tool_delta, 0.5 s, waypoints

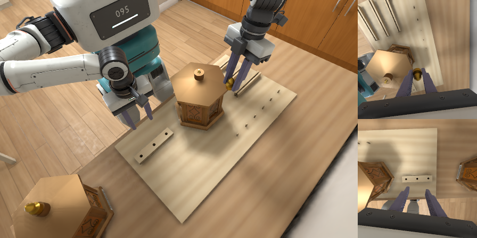R -177 569 344, 0 100 0, -83 0 -56, 54. L 129 498 427, -18 97 -13, 55 -1 -83, 29. Base. Camera 781, -7 85 52, 100 8 0

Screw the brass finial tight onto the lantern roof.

R500500500500500500500 L477467473473500381494 B500500500
